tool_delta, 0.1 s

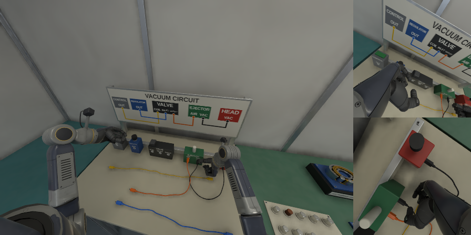R 140 621 405, -75 57 33, 58 81 -5, 16, tips 18 25 107, 17 67 108, 6 45 69, -10 41 60, -22 39 55. L -240 407 410, 81 57 9, 29 -28 -91, 15, tips 17 -26 106, 17 -68 108, 6 -43 74, -10 -40 66, -22 -39 60. Base. Camera 681, 0 57 82, 100 0 0

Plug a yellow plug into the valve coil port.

R473494471499501490499t499501499i500500500m500500504r500499504l500500504 L500500500t499500500i500500500m500500500r500500500l500500500 B500500500
